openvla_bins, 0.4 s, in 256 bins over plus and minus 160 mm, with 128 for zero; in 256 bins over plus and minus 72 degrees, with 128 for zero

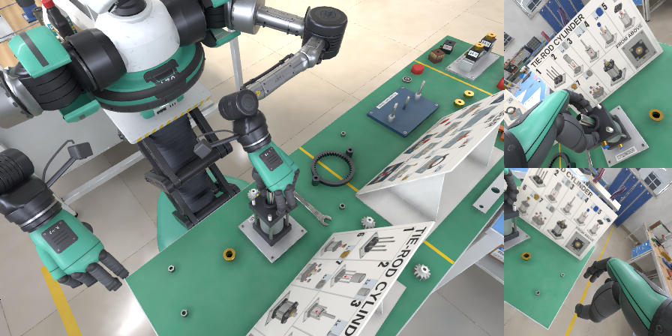R -255 170 549, 7 59 81, 71 54 -45, 52, tips 15 13 124, 24 80 126, 6 80 125, -10 40 66, -22 39 59. L 45 70 673, 8 61 79, -65 -57 50, 41, tips 15 -20 124, 24 -76 125, 7 -74 125, -10 -40 63, -21 -39 58. Base. Camera 733, -8 -60 -80

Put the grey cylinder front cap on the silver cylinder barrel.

128 128 128 128 128 128 139 128 128 128 128 128 128 128 128 128 128 128 128 128 128 128 126 111 105 128 128 128 101 128 126 128 128 129 128 128 127 128 128 128 129 128 128 129 128 128 128
